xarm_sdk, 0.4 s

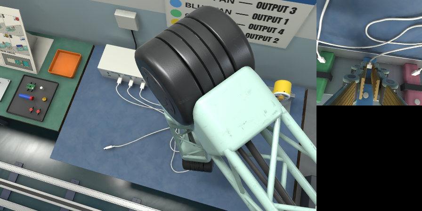R 445 -652 63, -4 -78 -62, 100 -5 0, 11. Base. Camera 480 -255 1060, 15 -31 -94, -97 -21 -9
arm.set_servo_cartesian([444.5, -651.8, 62.7, 179.8, 51.8, 87.1])
arm.set_gripper_position(55)
base.move(0.0, 0.0, 0.0)

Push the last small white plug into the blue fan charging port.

arm.set_servo_cartesian([444.3, -659.8, 62.8, 179.8, 51.9, 87.0])
arm.set_gripper_position(32)
